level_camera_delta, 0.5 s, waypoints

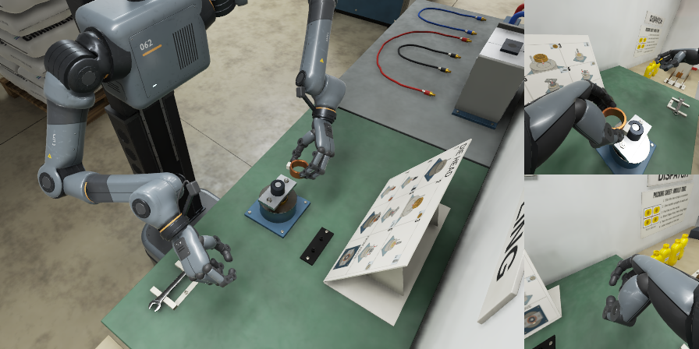R -84 735 373, 71 70 7, 11 -1 -99, 9, tips 17 28 108, 26 64 109, 6 44 75, -13 40 66. L 84 749 676, -60 74 -30, -43 2 90, 43, tips 17 -18 123, 26 -77 125, 6 -78 124, -14 -43 56. Base. Camera 918, -2 76 65, 100 3 0

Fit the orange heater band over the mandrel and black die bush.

R500500500500500500499t500500500i500500500m500501500r500500500 L448507476500519499485t503469492i499517497m500514496r500500500
